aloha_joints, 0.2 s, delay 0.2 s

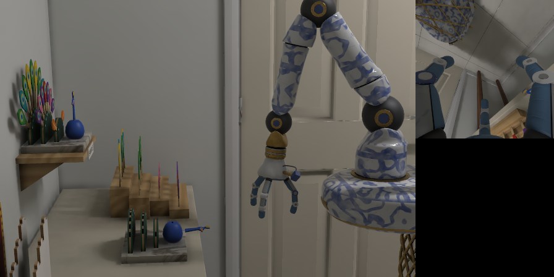R joints 17 26 5 142 8 7 -23, 362 -54 839, 10 3 -99, 99 3 10, 123, tips 0 -69 147, 61 35 147, -60 35 147. Torso joints 552. Base. Camera 662 1621 1394, -7 -98 -20, -100 8 -1
[0.294, 0.459, 0.079, 2.476, 0.148, 0.120, -0.405, 0.87, 0.000, -0.069, 0.147, 0.061, 0.035, 0.147, -0.060, 0.035, 0.147, 0.552, 0.000, 0.000, 0.000]

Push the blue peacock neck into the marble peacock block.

[0.818, 0.557, 0.530, 2.475, 0.046, -0.110, -0.583, 0.67, 0.000, -0.059, 0.146, 0.045, 0.026, 0.147, -0.044, 0.026, 0.146, 0.552, 0.000, 0.000, 0.000]
